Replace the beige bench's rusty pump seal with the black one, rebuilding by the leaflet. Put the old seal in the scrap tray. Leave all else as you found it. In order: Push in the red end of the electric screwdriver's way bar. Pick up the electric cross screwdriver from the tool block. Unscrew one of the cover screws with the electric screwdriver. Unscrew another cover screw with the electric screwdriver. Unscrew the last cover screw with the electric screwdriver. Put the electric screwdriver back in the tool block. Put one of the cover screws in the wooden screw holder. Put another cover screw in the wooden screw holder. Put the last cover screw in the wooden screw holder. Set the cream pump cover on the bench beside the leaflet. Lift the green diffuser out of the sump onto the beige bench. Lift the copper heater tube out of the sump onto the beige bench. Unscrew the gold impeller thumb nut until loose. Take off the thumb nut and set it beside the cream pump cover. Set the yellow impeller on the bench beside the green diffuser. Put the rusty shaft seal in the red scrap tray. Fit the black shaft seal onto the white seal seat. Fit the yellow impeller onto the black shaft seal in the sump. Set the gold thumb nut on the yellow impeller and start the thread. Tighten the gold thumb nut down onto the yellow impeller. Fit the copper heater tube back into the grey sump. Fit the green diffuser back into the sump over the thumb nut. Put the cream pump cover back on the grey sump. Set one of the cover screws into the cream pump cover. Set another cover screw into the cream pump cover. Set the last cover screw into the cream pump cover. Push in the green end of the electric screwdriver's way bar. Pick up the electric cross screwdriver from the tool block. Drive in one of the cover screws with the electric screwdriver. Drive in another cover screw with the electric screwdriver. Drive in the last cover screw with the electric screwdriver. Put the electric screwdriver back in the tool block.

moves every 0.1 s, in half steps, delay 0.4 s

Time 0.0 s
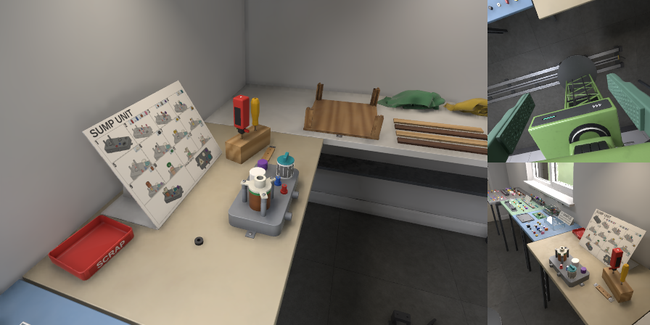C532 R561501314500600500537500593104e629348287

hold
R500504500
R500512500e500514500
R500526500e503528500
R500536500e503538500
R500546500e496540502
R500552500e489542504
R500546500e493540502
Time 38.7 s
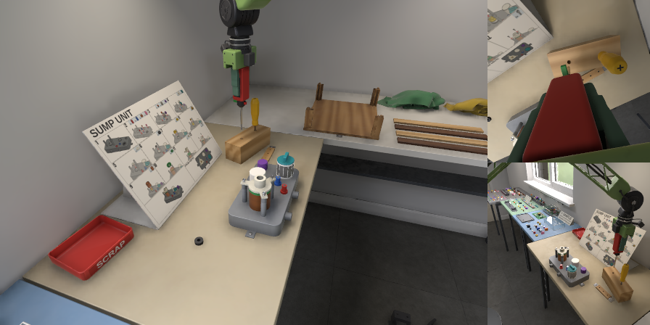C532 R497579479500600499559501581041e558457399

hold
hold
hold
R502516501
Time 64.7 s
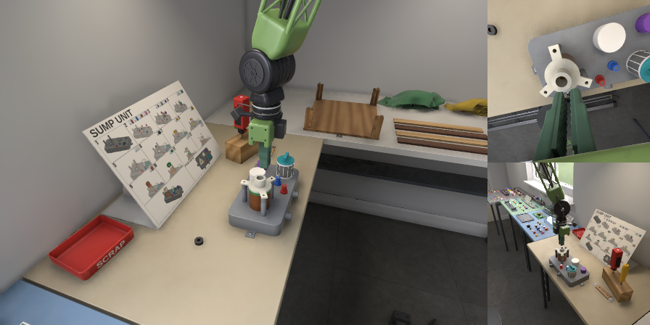C532 R512600402500600499533500594008e553433365

R508532595
R507532592
R507532592
R507532592
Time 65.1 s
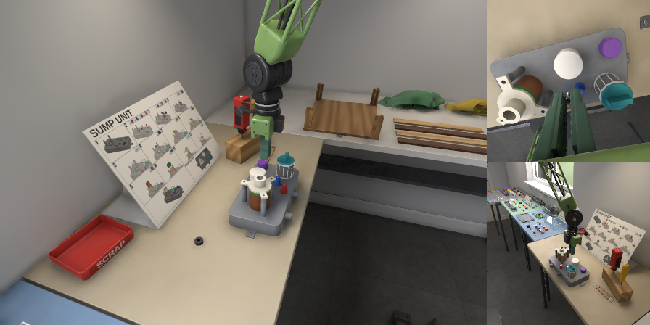C532 R514606423500600499533501594008e554442379

R506532593
R507530592
R509532590
R508538585
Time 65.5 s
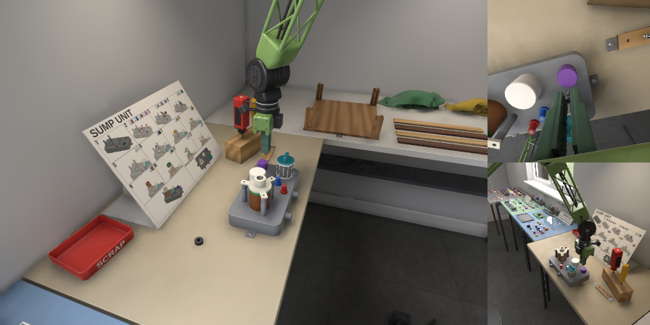C532 R516614443500600499533501594008e556452393

R505544572
R502546542
R500540513
R499522502
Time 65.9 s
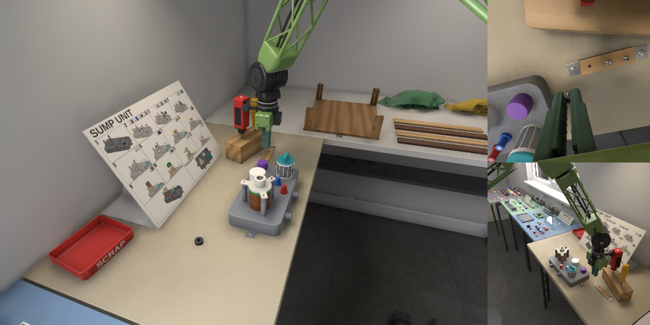C532 R517621464500600499533501594008e558464405

R500508500
hold
hold
hold
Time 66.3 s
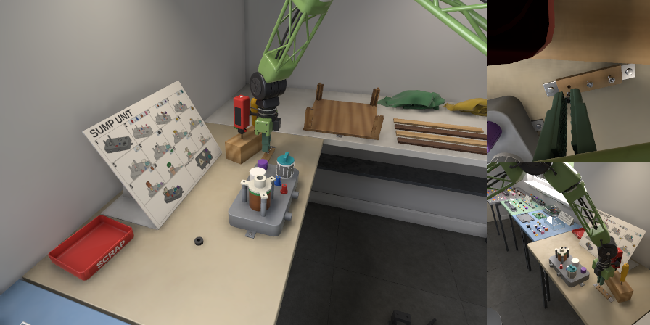C532 R518630472500600500533500594008e558475413

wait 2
R501510498499500502500
R501520498496500505500
R500520500
R499514502
R500512500
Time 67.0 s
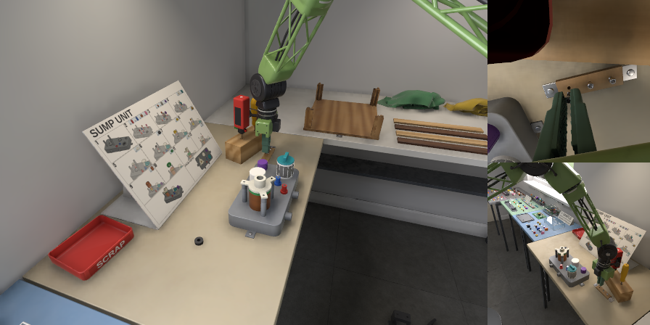C532 R518630472500600500533500594008e557475413

R500514500
hold
R500502500
hold
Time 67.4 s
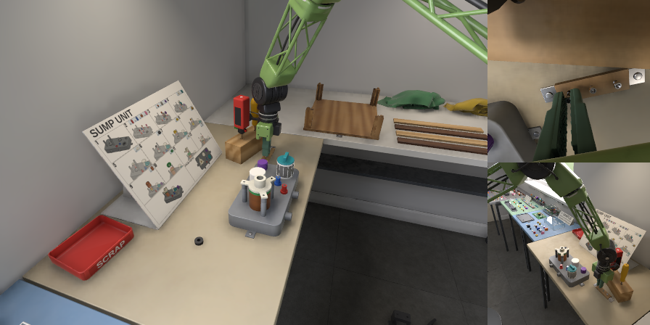C532 R518634472498600498533502594008e558478415

hold
R500500500500500500511
hold
hold
